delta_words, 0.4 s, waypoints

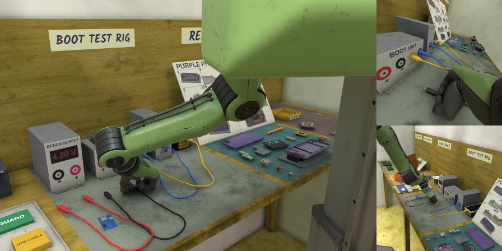R -140 432 739, -25 94 24, 73 2 68, 1, tips 18 32 105, 19 53 107, 6 43 74, -10 40 66. Base. Camera 426, 0 32 95, 100 0 0

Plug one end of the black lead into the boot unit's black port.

R left 1 down 2 tipaway 0 close 1t500506498i501496498m500500497r500500497 B500500500
